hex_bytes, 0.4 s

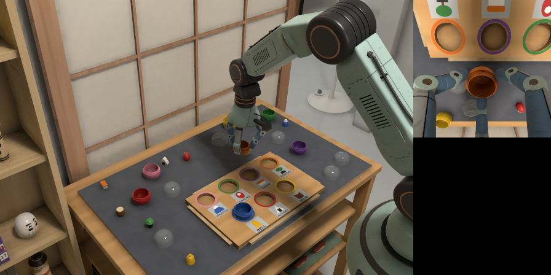R 106 772 1037, -1 100 1, -98 -1 -17, 46, tips 0 -31 146, 26 15 146, -27 15 146. Base. Camera 861, 0 58 81, 100 0 0

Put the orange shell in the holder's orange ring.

8E449C847800800800C77800800800800800800800800800800800800
